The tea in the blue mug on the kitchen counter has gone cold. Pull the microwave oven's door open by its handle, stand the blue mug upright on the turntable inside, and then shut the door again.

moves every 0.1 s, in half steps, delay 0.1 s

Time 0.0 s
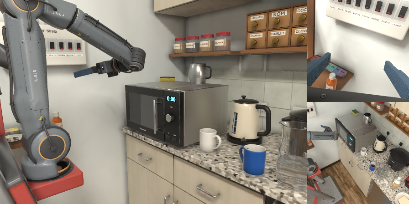C511 R422516520415520549548492587128e407461424

hold
R504502501502500497500
R511508502504500491500
R522518503507500478500
R535530505512498465500
R549538506516496451500
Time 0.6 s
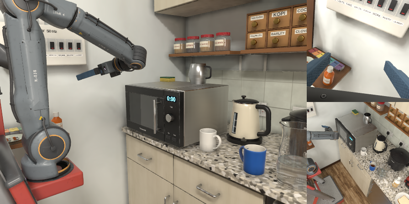C511 R426519521418528550546482587128e407461424

R560546507519494443460
R565548507518494440460
R567550509515494438460
R565546507512494436462
R565544507509494436500
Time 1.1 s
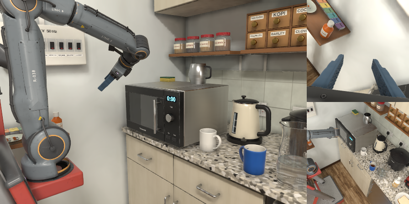C511 R444533523442563552517447583050e405461422

R568544507508492438500
R568544507505492438500
R568544507501490438500
R569542505499488437500
R572542505495486439500
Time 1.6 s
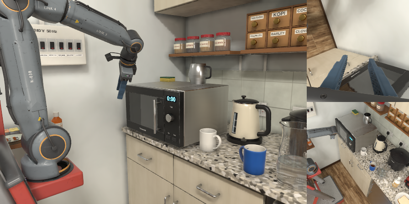C511 R463544524479584550476446581050e402461418

R572544500491484438500
R575546502485484439500
R578544502481484442500
R575542502477484448500
R564536502477486456500
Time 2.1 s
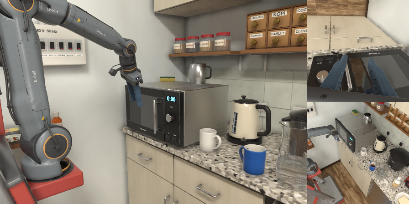C511 R482555525516591539444476579050e404461419

R547528502481490468500
R530518498485496480500
R516510498491498489500
hold
hold
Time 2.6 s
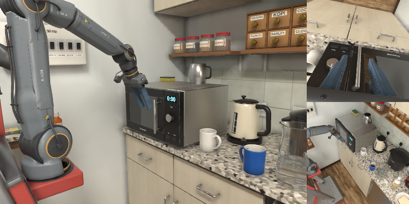C511 R491560525533590528435500576050e409461424

hold
R506508506
R513520513
R525538527
R533550537
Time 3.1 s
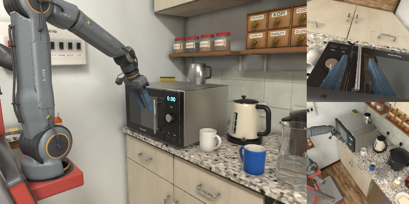C511 R494564528533590528436500577050e413461429

R537554542
R537546539
R530534530
R520520521
R509508508
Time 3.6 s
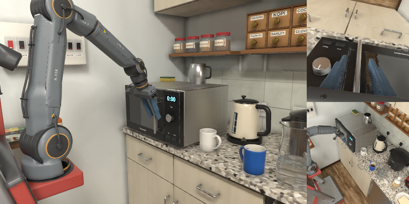C511 R502576537533590527436500577050e423462442

hold
hold
hold
R500500500500498500460
R500500500500498500460
R500500500500500500460
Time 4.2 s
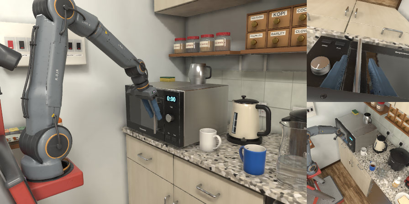C511 R503576537533590528435500576050e423462442

hold
R500500500500500500460
R500500500500500500473
hold
hold
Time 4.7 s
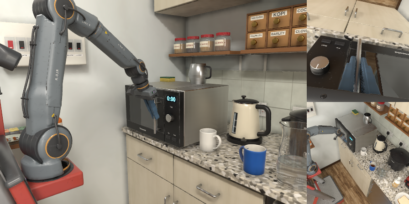C511 R502576538533590528435500576012e423462442

hold
hold
hold
R501500498
hold
hold
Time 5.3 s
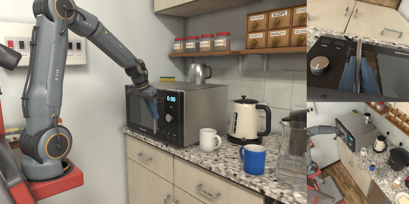C511 R502576537532591527435500576012e423462443

R490500493501502498500
R478500486501506498500
R455500474501510498500
R432500464500514500500
R417500462500516500500
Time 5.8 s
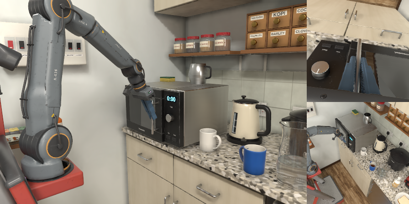C511 R497576535534590526439500579012e420462439

R411500464499518502500
R405500470499518502500
R401500475499520502500
R401500482499520502500
R402500488499518502500
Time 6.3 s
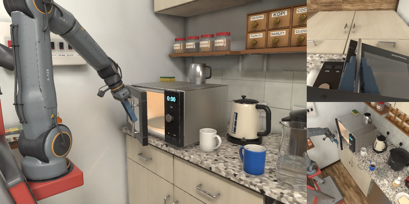C511 R470576526539590519456500590012e411461423

R400500495499518502500
R399500500498518503500
R401500508498518503500
R402500514498518503500
R401500522499518502500
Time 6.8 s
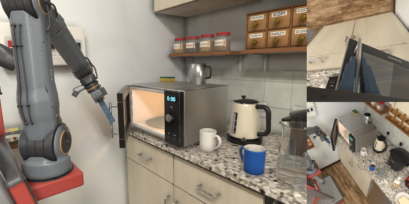C511 R446576525542590513472500596012e412461423

R402500528498516503500
R404500535498518503500
R408500540498518503500
R415500544499516502500
R428500543499514502500
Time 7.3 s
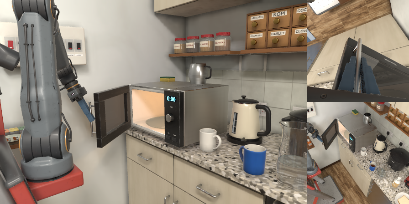C511 R418576533544590504492500600012e408462442

R448500535499510502500
R470500523499504502500
R488500514
R497500508499500502500
hold
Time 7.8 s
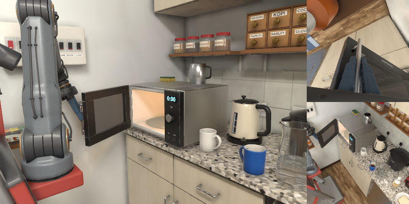C511 R407576539544590501499499600012e405463449

hold
R500500500500500500500
hold
hold
hold
R500500500
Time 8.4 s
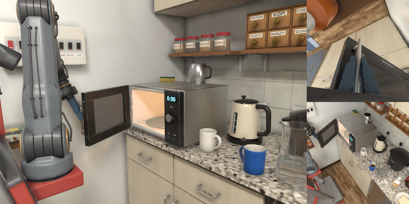C511 R407576539543590501500499600012e405463449

hold
hold
hold
R500500500500500500528
hold
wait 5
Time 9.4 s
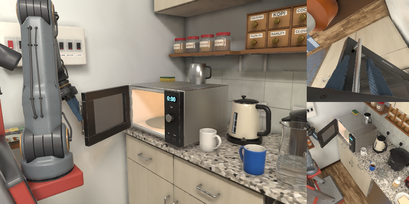C511 R407576539543590501500499600040e405463449

hold
R493498503499492504500
R483496503499484509500
R472490495498474511500
R463484487498468511500
R467470473499466509500
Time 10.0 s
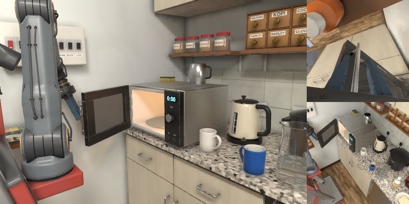C511 R403574539537593505485500599040e406462446

R479460459499470504500
R496446442501478498500
R512438431503486492500
R527446431503496492500
R536462440500508493500
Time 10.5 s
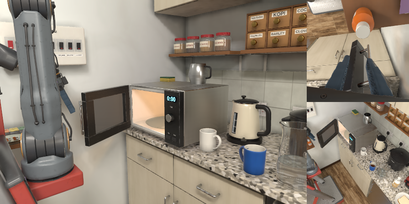C511 R402560523537592515464499593040e415461420

R545480451498520496500
R555496457498526499540
R574508465499530502540
R589514471499530502540
R600516480498526499540
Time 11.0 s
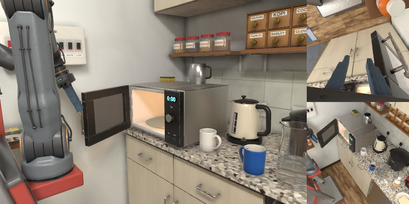C511 R419559512539592506486499599059e416462409

R605516484501520496540
R609516489501514496536
R610516490499512494500
R610516494500510493500
R610514494500508493500
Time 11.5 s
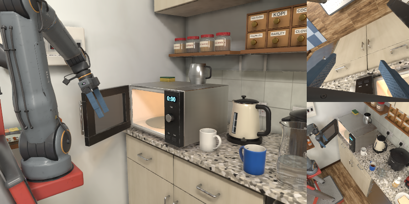C511 R446563508541591500500500600113e411462408

R609514491500508493500
R612516488501508491500
R610516480499508490500
R608518476499508490500
R608518471501508488500
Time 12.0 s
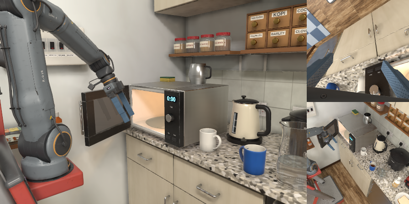C511 R478568503546589496509500600115e408461417

R607518466499508487500
R603516461497508486500
R602516455497508486500
R603516451498508484500
R601518450498508484500
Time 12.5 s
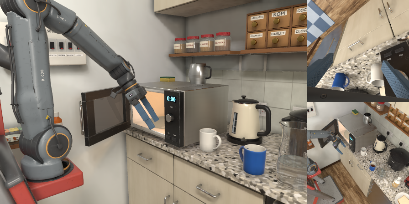C511 R506573492555583491516500599115e411461426

R600518451497508486500
R602518455497510486500
R604516459497510486500
R605518465496512485500
R608518469496514485500
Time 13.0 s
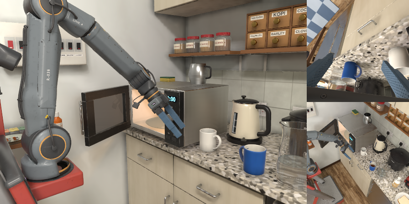C511 R534578479562577483526500597115e423462437

R608518471497514486500
R609518474496514488500
R610518480494514487500
R610518483494514487500
R607518485496516488500
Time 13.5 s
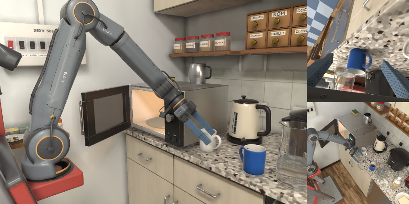C511 R560583472566570473538500593115e441466446

R597518485496514488500
R583514488495510489500
R558508493496508492500
R536506497
R517502499499502497500
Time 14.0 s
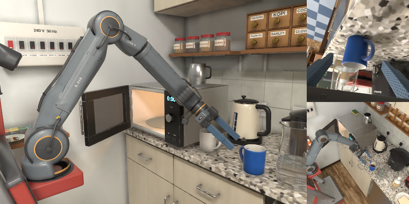C511 R582587469568564463548501588115e461476454

R507502500
hold
hold
R507504497499502497500
R514508490499506494500
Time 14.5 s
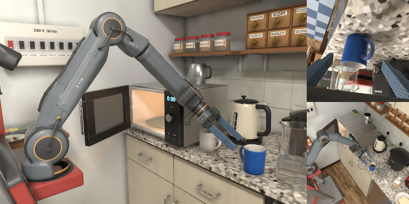C511 R583587468568563462549500587115e462477455

R528518480496512492500
R539526473492516490500
R548534467491520489500
R549534463492520487500
R545536465492516490500
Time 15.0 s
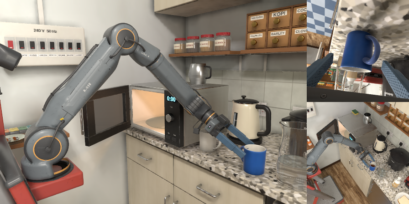C511 R593594462566555449560500580115e472485459

R533530472496512492477
R522524481496506495500
R513516487497504498500
R506508494
R501502498
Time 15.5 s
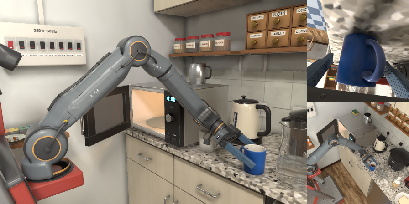C511 R600601455564550442567500574107e482495462

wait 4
R500500500500500500460
R500500500500500500460
R500500500500500500460
hold
R500500500500500500460
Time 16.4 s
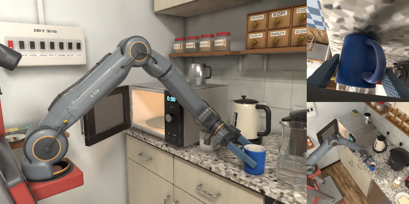C511 R600601455564550442567500574077e482495462

R500500500500498500490
R500500500500498500490
R500500500500500500490
hold
hold
hold
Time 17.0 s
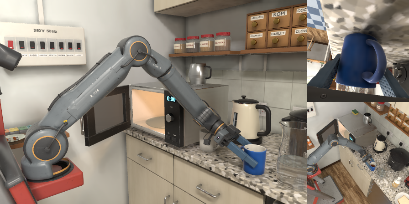C511 R600601455565550442567500575077e482495462

hold
R498488503500498500500
R497476505500496500500
R494454508500492500500
R492442512500490500500
R491448511501490498500
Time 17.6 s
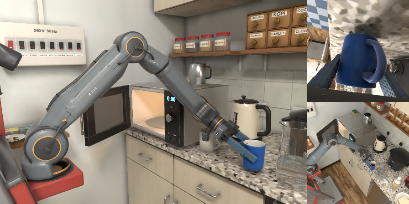C511 R599594457567550445563500577077e479492460

R496466507500494500500
R497482501500498500500
R499492502
hold
hold
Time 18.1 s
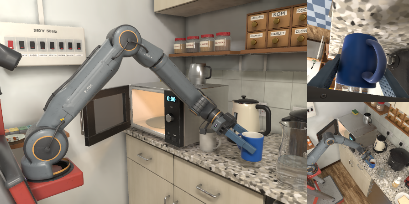C511 R598588458569550448560500580077e474487458

R492496504500498500500
R480494508500496500500
R464490514500492500500
R447488522500490500500
R427482530500486500500
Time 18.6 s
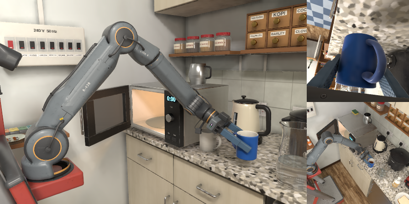C511 R592587461572550451556500583077e471484458

R414480534500484500500
R405480537500482500500
R401482540500482500500
R401480540500482500500
R401480540499482502500
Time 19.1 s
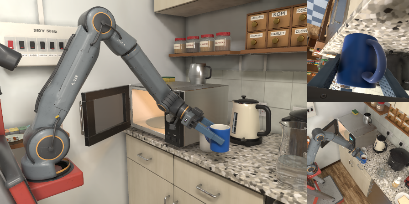C511 R565582472580550465540500592077e448470453

R401482540499480502500
R400482541500480500500
R402482542500480500500
R402484545500478500500
R404484549502478501500
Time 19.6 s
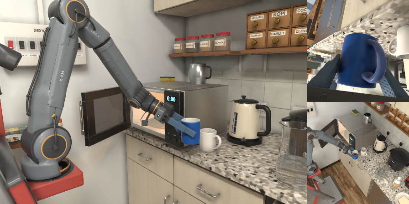C511 R538577484585549481522500598077e428463445

R404486556501476503500
R408490561499476502500
R412490566500476500500
R417492577500474500500
R426494585500474500500
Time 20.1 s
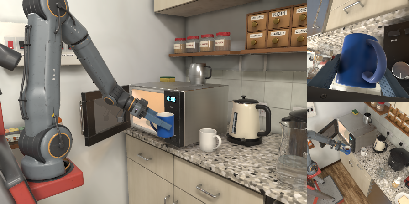C511 R513574501587550501499500600077e417461437

R438498596500474500500
R448498602502474501500
R459498608501476503500
R470500613500476500500
R479504618500476500500
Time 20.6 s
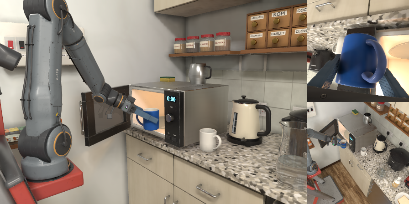C511 R500574529584550520476500597077e417462444

R486506618500476500500
R497508616500476500500
R506510617502476501500
R515512614502476501500
R522514611501478498500
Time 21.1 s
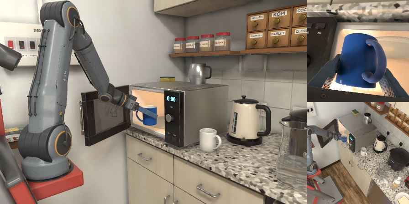C511 R499577557578551536458500591077e421465458

R533516609501480498500
R541516604500480500500
R546514596500482500500
R549514588501486498500
R549512574503490499500
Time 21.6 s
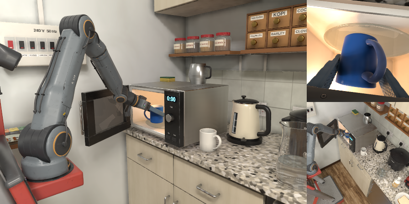C511 R509582585571550549443500582077e430473475

R549510559502492501500
R548508547
R545508537
R532510524
R520512513
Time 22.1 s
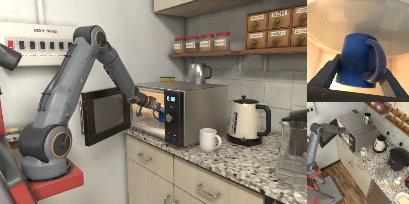C511 R521586599568551553439500579077e439483486

R510510507
R505506503
hold
R501500498
hold
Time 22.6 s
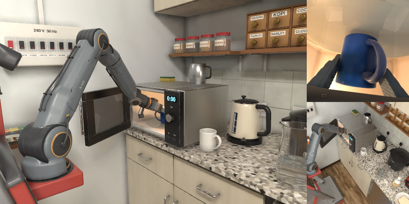C511 R523588600569550553439500579077e440484488

hold
R500502500500500500529
hold
hold
hold
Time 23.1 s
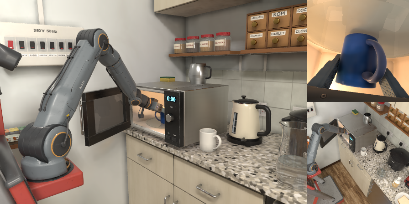C511 R523588600569550553439500579077e440484488

hold
hold
hold
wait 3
R493498493
R482494483
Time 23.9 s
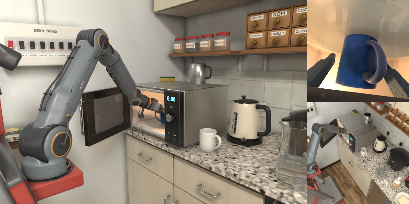C511 R523588600569550553439500579106e440484488

R464486471
R450482457499502502500
R436474440495504504500
R430468432493506507500
R428464428493508510500
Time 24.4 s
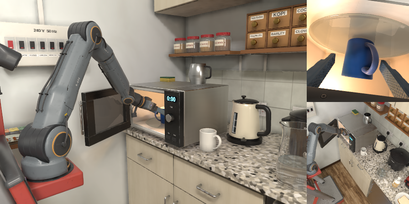C511 R512584590569551551440500580106e433477480

R430464424492510512500
R434462422491512513500
R436462419491512513500
R438464417492514512500
R441464415492516512460
